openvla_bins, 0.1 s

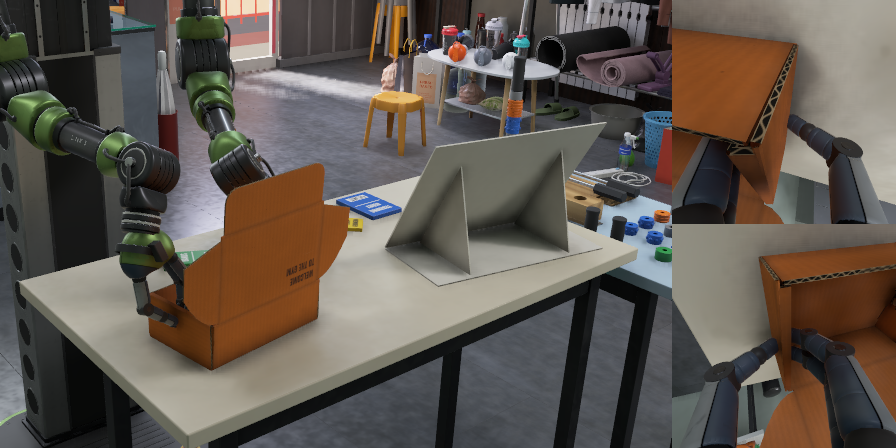R -252 143 1436, 37 87 34, 62 -50 60, 4, tips 0 -13 144, 12 7 146, -12 8 146. L -96 125 1618, 12 99 1, 68 -9 73, 4, tips 0 10 143, 12 -11 144, -12 -11 145. Base. Camera 1555, 3 -92 -38

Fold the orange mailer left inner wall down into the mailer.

128 128 128 128 128 128 0 128 128 128 128 128 128 128 128 128 128 128 128 128 128 128 0 128 139 134 128 122 131 128 119 133 128 128 128
